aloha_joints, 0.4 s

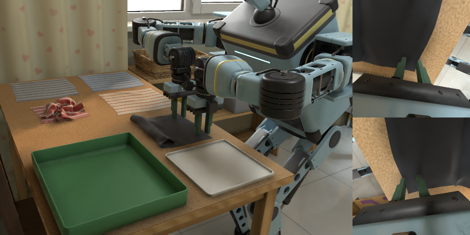R joints 126 37 -97 129 86 -84 4, 385 -118 16, 1 1 -100, 100 -1 1, 28. L joints 123 20 -94 119 86 -87 9, 389 32 17, 1 1 -100, -100 1 -1, 27. Torso joints 281. Base. Camera 1028 847 506, -50 -77 -40, -85 53 5
[2.150, 0.350, -1.641, 2.081, 1.498, -1.523, 0.151, 0.25, 2.192, 0.641, -1.696, 2.259, 1.497, -1.463, 0.064, 0.25, 0.281, 0.000, 0.000, 0.000]

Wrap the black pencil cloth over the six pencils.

[2.140, 0.349, -1.649, 2.078, 1.483, -1.517, 0.149, 0.25, 2.181, 0.641, -1.703, 2.255, 1.482, -1.458, 0.061, 0.25, 0.281, 0.000, 0.000, 0.000]
